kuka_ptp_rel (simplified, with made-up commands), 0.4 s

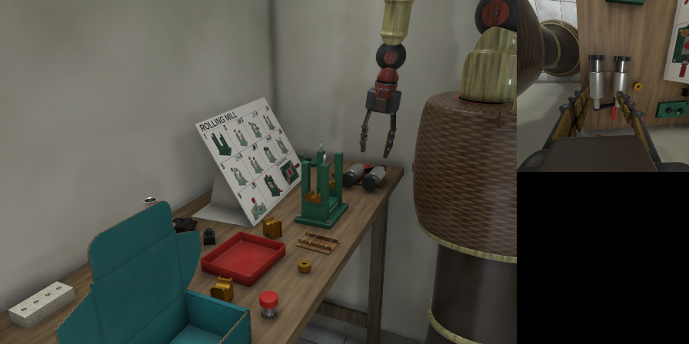R joints 20 -1 59 116 -34 -1 -81, 341 -109 120, 12 -3 -99, 99 10 12, 58. Torso joints 383. Camera -4 1128 490, 50 -80 -33, -85 -52 -5

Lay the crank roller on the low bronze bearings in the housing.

PTP_REL {A1 0.82, A2 17.10, A3 -14.15, A4 2.92, A5 -0.11, A6 0.24, A7 2.33}
